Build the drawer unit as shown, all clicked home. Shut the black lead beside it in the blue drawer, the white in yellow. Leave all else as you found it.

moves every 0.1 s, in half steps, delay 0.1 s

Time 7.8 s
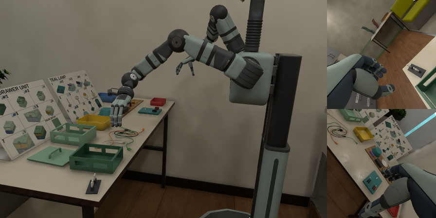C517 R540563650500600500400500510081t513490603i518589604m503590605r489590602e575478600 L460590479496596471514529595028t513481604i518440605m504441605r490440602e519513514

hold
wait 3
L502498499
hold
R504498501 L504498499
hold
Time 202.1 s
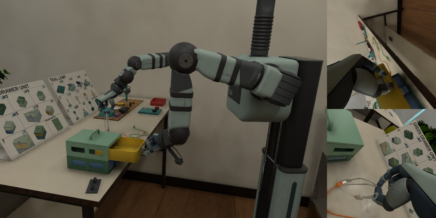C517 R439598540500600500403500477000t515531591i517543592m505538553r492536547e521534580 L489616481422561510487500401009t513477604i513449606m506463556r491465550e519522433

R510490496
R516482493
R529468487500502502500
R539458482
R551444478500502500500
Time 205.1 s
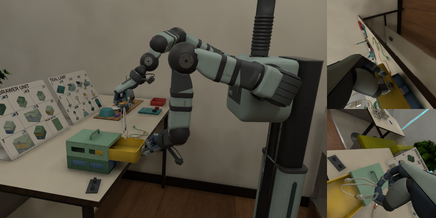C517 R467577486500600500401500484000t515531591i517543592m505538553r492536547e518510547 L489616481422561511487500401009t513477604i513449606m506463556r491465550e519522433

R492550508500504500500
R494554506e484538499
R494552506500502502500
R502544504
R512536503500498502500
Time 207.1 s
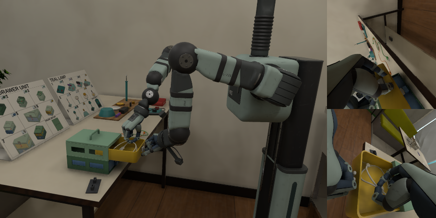C517 R476611486500600500427500432000t515531591i517543592m505538553r492536547e514529561 L489616481422561510487500401009t513477604i513449606m506463556r491465550e519522433

R496530494500474500500
R498526494498478500500
R500520494498482500500
R500510496
hold
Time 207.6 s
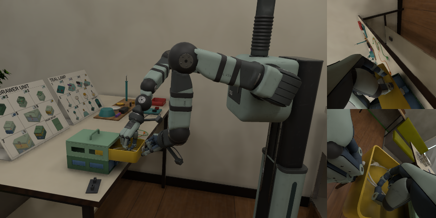C517 R474619485500600500446500416000t515531591i517543592m505538553r492536547e513534560 L489616481422561510487500401009t513477604i513449606m506463556r491465550e519522433

hold
hold
Rt500506496i500495496m500500501r500500501
Rt499497499i499506499m500499504r500499504
Rt498487500i497518500m500499508r500498507
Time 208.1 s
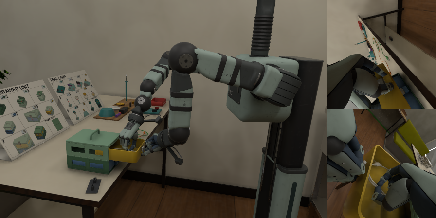C517 R474619484500600500446500416000t515531591i516543592m505538553r492536547e513535560 L489616481422561510487500401009t513477604i513449606m506463556r491465550e519522433

Rt498483500i498518500m500500506r500500506
Rt499485500i498516500m500500505r500499505
Rm500500503
hold
hold
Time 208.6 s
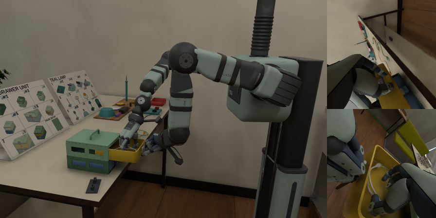C517 R474619484500600500445500416024t513514591i513564592m505537561r492534555e513535560 L489616481422561510487500401009t513477604i513449606m506463556r491465550e519522433

R502494500
R502484500e500496500
R502470500e502490504
R502460500e504480506
R502446500e504470502
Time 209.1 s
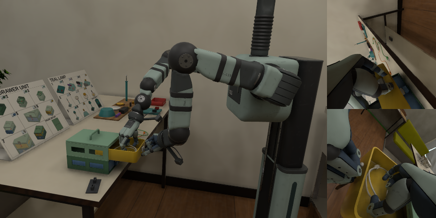C517 R474615484500600500445500416026t514513591i513566592m505537562r492534555e514532561 L489616481422561511487500401009t513477604i513449606m506463556r491465550e519522433

R502432500e506462502 Lt499494499
R502428500e508462504
R504436500e508466502
R504456500e506476500
R502478500e502490498
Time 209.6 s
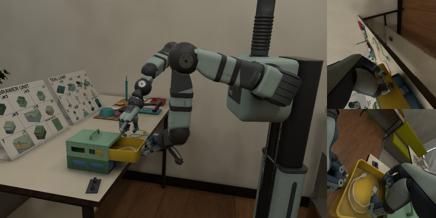C517 R474599484500600500445500416026t513513591i513566592m505537562r492534555e516522563 L489616481422561510487500401008t512477605i513449606m506463556r491465550e519522433

Re498500496
hold
hold
R506498510500502500500t500504500i500496500
R509498524500504500500t500505500i500495500
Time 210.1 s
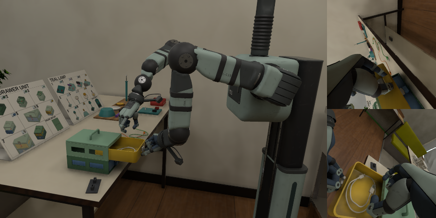C517 R474598485500600500445500416026t513513591i513566592m505537562r492534555e516522563 L489616481422561510487500401008t512477605i513449606m506463556r491465550e519522433

R512496547500508500500i500495500
R513496565500512500500i500496500
R514500585500516500500i500498500 L496498502
R511504597500520500500t500501500e534508576 L486498503
R505510604500522500500t500499500i500499500e538516576 L470498507
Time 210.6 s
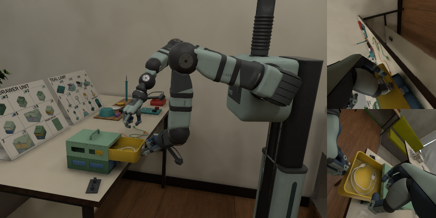C517 R476598498500600500438500421018t513518591i514559592m505537562r492534555e521521574 L488616481422561510487500401008t512477605i513449606m506463556r491465550e519521433

R499518608502522500500t500502499i500496499m500500499r500500499e541518570 L456498508
R493524608502522500500t500501500i500499500m500499500r500500501e541520564 L447498510t501495499
R489528606500522500500i500499500r500500501 L445500509
R487530606500522500500t501501500i500502500m500500501 L447500510
R487530606500522500500 L448498508
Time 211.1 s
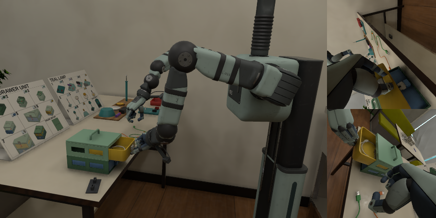C517 R475604529500600500422500437015t513519591i514557591m505536562r492534556e534527596 L475616484422561511487500401008t512477605i513449606m506463556r491465550e519521437

R485528605502522500500 L448498508
R487530606502522500500 L452498508
R487530604500522500500e533528530 L460498506
R489532604500522500500 L470498505
R489532604500522500500 L480498501
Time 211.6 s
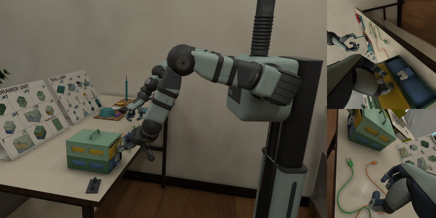C517 R471612557500600500411500454015t514520590i514559591m505537563r492534556e545533605 L463616486422561511487500401008t513477605i513449606m506463556r491465550e518524439

R491532604502520500500 L490498500
R491534604502522500500 L494498498t501494498
R491534602500522500500 Lt501493498i501506498r500500499
R489534602500522502500 Lt501491498i501507498m500500499
R489530600500520502500 Lt501490498i502509497m500500498r500499498
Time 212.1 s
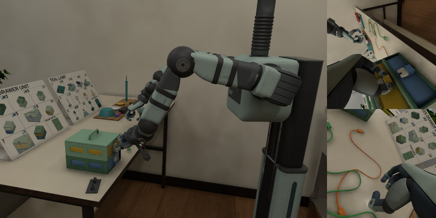C517 R468620581501600500405501470015t514520590i514559591m505537563r492534556e549536608 L461616487422562511487500401008t513477604i513449606m506463556r491465550e518525439

R494526586502518500500 Lt501489497
R495520570502516500500 Lt501488497i501510497m500499498r500499498
R496514548500510500500
R498510532500506500500
R499504514
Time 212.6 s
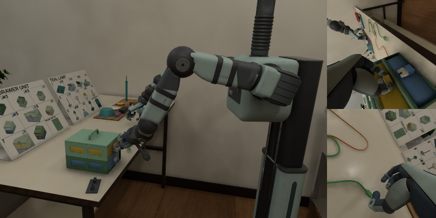C517 R465627603500600500401500484015t514520590i514559591m505537563r492534556e549540608 L460616487422562511487500401008t513476604i513450605m506462553r491464547e518525439

hold
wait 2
R502496498
Lt501491498i501508498
Lt500497499i500503499
Lt500501500i500499500
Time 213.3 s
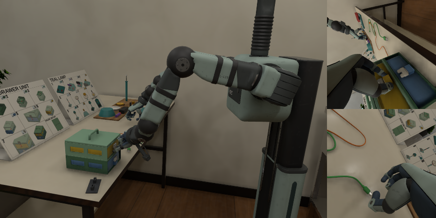C517 R465628605500600500401500486015t514520590i514559591m505537563r492534556e548540608 L460616487422562511487500401009t513477604i513449606m506462553r491464547e518525439

hold
R502498498 Lt500501500i500499500
Li500498500
Lt500503500i499496500
Lt500506500i499490500m500501502r500501502
Li499487500m500501503r500501504
Lt500503500i499487500m499501506r500501504
Lt501500500i499490500m499501506r500501505
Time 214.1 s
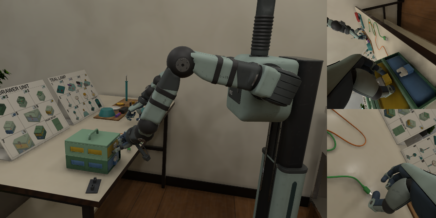C517 R465628605500600500401500486015t514520590i514559591m505537563r492534556e548540608 L460616487422561511487500401019t512483605i513440605m506463555r491465550e518525439

Lt500499500m500500505r500501504
L502498498m500500503r500501504
L514494497i500498500
L530490491i500500501m500500501
L547484484i500504500
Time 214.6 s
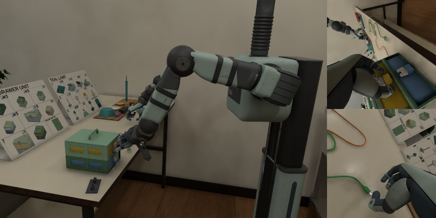C517 R465628605501600500401501486015t514520590i514559591m505537563r492534556e548540608 L463615486422561511487500401022t512483605i512433605m505464562r491466556e518523439

L551476474i500505500e509468480
L544464452i500504500e514458465
L533454431e518454453
L526450419
L522450417i500501500
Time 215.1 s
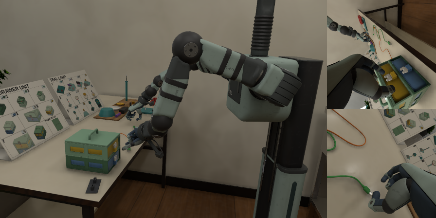C517 R465628605500600500401500486015t514520590i514559591m505537563r492534556e548540608 L472607475422561510487500401020t512483605i512438605m505464562r491466556e521514432

L519456429
L515466445
L509482468
hold
hold
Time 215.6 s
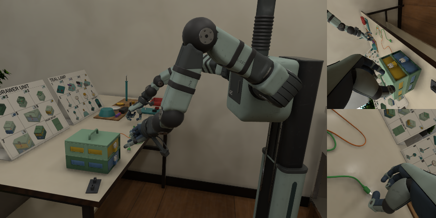C517 R465628605500600500401500486015t514520590i514559591m505537563r492534556e548540608 L475599461422561511487500401019t512483605i512438605m505464562r491466556e527506421

hold
R502508496 L502498498
R504520496500498502500
R504530496500496502500
R504536496500494500500e486524489
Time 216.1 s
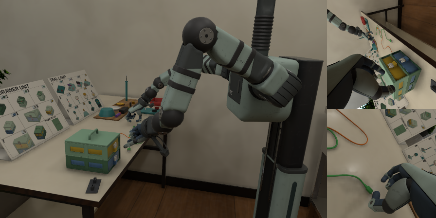C517 R465631604500600500401500485015t514520590i514559591m505537563r492534556e547541608 L475599461422561511487500401019t512483605i512438605m505464562r491466556e527506421

R504530496e488524491
R504522498
R502512498
R502508498
hold
